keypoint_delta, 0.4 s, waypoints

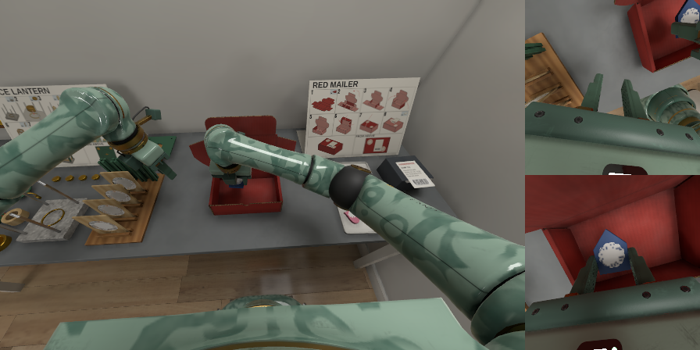R -85 477 330, 1 98 20, 100 0 -4, 47. L -269 390 301, 13 99 9, 84 -6 -54, 30. Base. Head -3 53. Camera 572, 0 80 60, 100 0 0

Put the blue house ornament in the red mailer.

R494572499507498501488499503 L501500500 B500500500
